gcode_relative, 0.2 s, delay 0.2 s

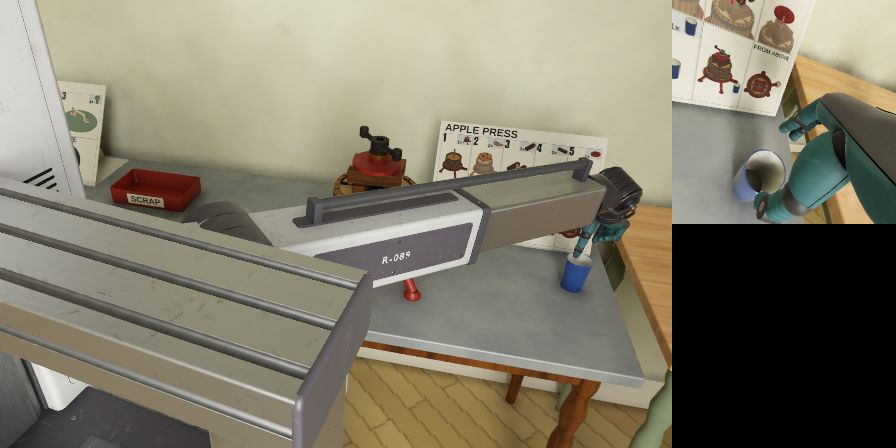R 747 -467 121, 5 13 -99, 93 -36 0, 73, tips 15 4 122, 24 91 123, 6 91 123, -9 32 78, -18 33 70. Base. Camera -367 -279 771, 79 29 -53, 36 -93 3

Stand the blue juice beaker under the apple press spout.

G91 G1 X-0.6 Y-0.5 Z-12.5
